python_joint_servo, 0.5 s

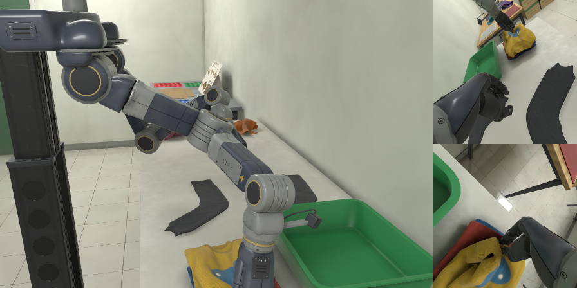R joints 4 62 88 70 -75 -82 13, 369 -482 861, -20 56 -81, -7 -83 -56, 0, tips 6 37 124, 21 47 124, 3 54 127, -13 47 122, -28 49 109. L joints 2 26 -27 95 41 -92 -43, 432 -16 943, 0 -1 -100, -21 98 -1, 25, tips 15 -27 124, 21 -67 125, 4 -67 125, -12 -68 122, -27 -69 109. Torso joints 649. Base. Camera 211 -1071 1377, 17 94 -31, 98 -18 -1
right.servo_j([0.076, 1.077, 1.536, 1.220, -1.305, -1.436, 0.221])
right.gripper.move(0.000)
right.move_thumb(0.006, 0.037, 0.124)
right.move_index(0.021, 0.047, 0.124)
right.move_middle(0.003, 0.054, 0.127)
right.move_ring(-0.013, 0.047, 0.122)
right.move_little(-0.028, 0.049, 0.109)
left.servo_j([0.044, 0.457, -0.464, 1.655, 0.711, -1.599, -0.748])
left.gripper.move(0.025)
left.move_thumb(0.015, -0.027, 0.124)
left.move_index(0.021, -0.067, 0.125)
left.move_middle(0.004, -0.067, 0.125)
left.move_ring(-0.012, -0.068, 0.122)
left.move_little(-0.027, -0.069, 0.109)
torso.move(0.649)
base.move(0.000, 0.000, 0.000)

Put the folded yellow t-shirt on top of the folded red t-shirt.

right.servo_j([0.113, 1.075, 1.626, 1.300, -1.104, -1.387, 0.027])
right.move_thumb(0.020, 0.079, 0.100)
right.move_index(0.018, 0.024, 0.111)
right.move_middle(0.005, 0.038, 0.118)
right.move_little(-0.028, 0.050, 0.109)
left.servo_j([0.042, 0.460, -0.464, 1.650, 0.712, -1.598, -0.748])
left.move_thumb(0.015, -0.026, 0.124)
left.move_little(-0.027, -0.070, 0.109)
